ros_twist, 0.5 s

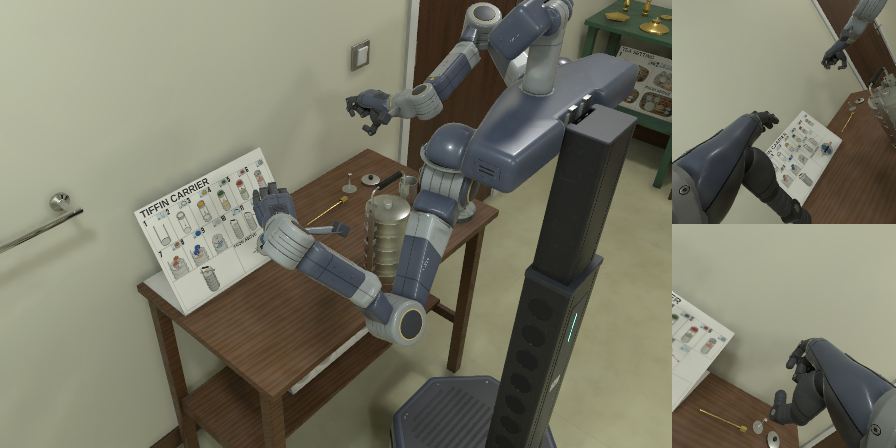R 510 -1 381, 47 1 -88, 88 -1 47, 21, tips 16 22 106, 17 72 107, 6 43 73, -10 40 65, -21 39 59. L 301 475 419, 41 -29 -87, -71 50 -50, 96, tips 15 28 114, 21 -121 115, 4 -122 116, -13 -122 112, -28 -118 91. Base. Camera -492 1180 1255, 53 -58 -62, -74 -67 0

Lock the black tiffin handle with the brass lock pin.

right_twist: {linear: {x: 0.146, y: -0.065, z: -0.145}, angular: {x: 0.03, y: 0.12, z: 0.03}}
right_gripper: {position: 0.016}
right_thumb: {thumb_x: 0.001, thumb_y: 0.004, thumb_z: -0.001}
right_index: {index_x: 0.002, index_y: -0.003, index_z: 0.000}
right_middle: {middle_x: 0.000, middle_y: 0.002, middle_z: 0.002}
right_ring: {ring_x: 0.000, ring_y: 0.000, ring_z: 0.001}
right_little: {little_x: 0.000, little_y: 0.000, little_z: 0.000}
left_twist: {linear: {x: 0.000, y: 0.000, z: 0.000}, angular: {x: 0.00, y: 0.00, z: 0.00}}
left_gripper: {position: 0.096}
left_thumb: {thumb_x: 0.000, thumb_y: 0.000, thumb_z: 0.000}
left_index: {index_x: 0.000, index_y: 0.000, index_z: 0.000}
left_middle: {middle_x: 0.000, middle_y: 0.000, middle_z: 0.000}
left_ring: {ring_x: 0.000, ring_y: 0.000, ring_z: 0.000}
left_little: {little_x: 0.000, little_y: 0.000, little_z: 0.000}
cmd_vel: {linear: {x: 0.000, y: 0.000}, angular: {z: 0.000}}
